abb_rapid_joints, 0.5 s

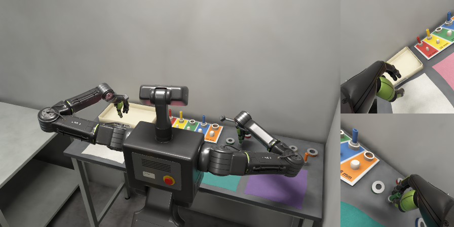R joints 59 56 -60 118 -134 80 -123, 489 -224 58, 0 0 -100, 100 0 0, 6, tips 14 36 124, 25 57 126, 6 56 125, -10 40 59, -21 40 53. L joints 47 104 -39 127 84 -58 33, 378 396 161, 0 0 -100, -100 1 0, 29, tips 15 -25 125, 24 -68 125, 6 -69 126, -10 -40 66, -21 -39 60. Torso joints 385. Base. Camera -885 -416 1172, 76 32 -57, 36 -93 -5
T_ROB_R: MoveAbsJ [59.1,55.6,-60.0,118.5,-134.0,80.4,-123.3], vmax, fine, tool0;
T_ROB_R: g_MoveTo 5.9;
T_ROB_R: Set_thumb [14.4,35.5,124.2];
T_ROB_R: Set_index [24.6,56.7,126.0];
T_ROB_R: Set_middle [5.8,56.1,125.1];
T_ROB_R: Set_ring [-9.7,40.2,59.0];
T_ROB_R: Set_little [-21.3,40.0,53.5];
T_ROB_L: MoveAbsJ [47.0,103.9,-39.5,127.2,83.7,-58.4,32.6], vmax, fine, tool0;
T_ROB_L: g_MoveTo 28.8;
T_ROB_L: Set_thumb [15.3,-24.7,124.8];
T_ROB_L: Set_index [24.0,-68.3,125.2];
T_ROB_L: Set_middle [6.4,-68.7,125.6];
T_ROB_L: Set_ring [-9.7,-40.0,65.8];
T_ROB_L: Set_little [-21.3,-38.7,59.9];
Set_torso [385.1];
Set_base [0.0,0.0,0.0];

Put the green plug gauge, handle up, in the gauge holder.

T_ROB_R: MoveAbsJ [64.9,54.3,-57.6,118.9,-128.5,86.4,-124.6], vmax, fine, tool0;
T_ROB_R: g_MoveTo 0.0;
T_ROB_R: Set_thumb [16.4,49.5,119.7];
T_ROB_R: Set_index [21.6,47.2,122.6];
T_ROB_R: Set_middle [5.7,51.6,123.2];
T_ROB_R: Set_ring [-9.7,41.9,55.8];
T_ROB_R: Set_little [-21.5,41.6,50.6];
T_ROB_L: g_MoveTo 28.9;
T_ROB_L: Set_thumb [15.4,-24.7,124.8];
T_ROB_L: Set_index [24.0,-68.1,125.2];
T_ROB_L: Set_ring [-9.7,-40.1,65.9];
T_ROB_L: Set_little [-21.1,-38.7,59.9];
Set_base [-0.1,-0.1,0.0];
